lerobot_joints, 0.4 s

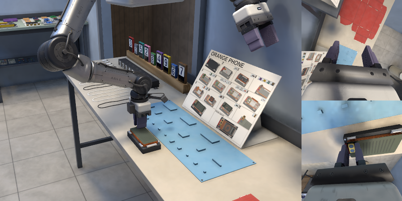R joints 21 46 -91 113 22 -67 7, 189 -198 51, 0 0 -100, 97 -25 0, 19. L joints 77 -3 -80 73 42 -86 -108, 624 -116 441, 56 0 -83, -1 -100 -1, 63. Torso joints 602. Base. Camera 1060 -900 645, -69 60 -41, 66 75 0
{"right_j1.pos": 20.7, "right_j2.pos": 46.4, "right_j3.pos": -91.1, "right_j4.pos": 112.9, "right_j5.pos": 21.7, "right_j6.pos": -67.5, "right_j7.pos": 6.8, "right_grip.pos": 20, "left_j1.pos": 76.9, "left_j2.pos": -2.7, "left_j3.pos": -79.9, "left_j4.pos": 72.6, "left_j5.pos": 41.5, "left_j6.pos": -85.7, "left_j7.pos": -108.1, "left_grip.pos": 67, "t1.pos": 602.5, "forward.pos": 0.0, "left.pos": 0.0, "turn_left.pos": 0.0}

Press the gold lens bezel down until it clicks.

{"right_j1.pos": 20.7, "right_j2.pos": 46.4, "right_j3.pos": -91.1, "right_j4.pos": 112.9, "right_j5.pos": 21.7, "right_j6.pos": -67.5, "right_j7.pos": 6.8, "right_grip.pos": 0, "left_j1.pos": 76.9, "left_j2.pos": -2.7, "left_j3.pos": -79.9, "left_j4.pos": 72.6, "left_j5.pos": 41.5, "left_j6.pos": -85.7, "left_j7.pos": -108.1, "left_grip.pos": 67, "t1.pos": 602.5, "forward.pos": 0.1, "left.pos": 0.0, "turn_left.pos": 0.0}
